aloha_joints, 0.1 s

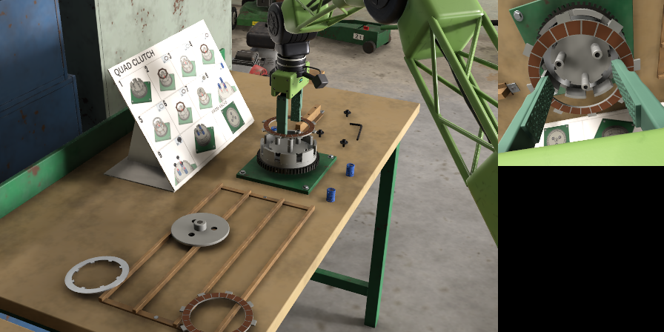R joints 16 51 68 0 61 136, 1013 -275 114, 0 0 -100, -47 88 0, 71. Torso joints 578. Base. Camera -67 646 765, 71 -53 -47, -60 -80 1
[0.280, 0.890, 1.183, -0.001, 1.064, 2.376, 0.68, 0.578, 0.000, 0.000, 0.000]

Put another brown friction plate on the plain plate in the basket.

[0.281, 0.904, 1.196, -0.001, 1.036, 2.376, 0.73, 0.578, 0.000, 0.000, 0.000]
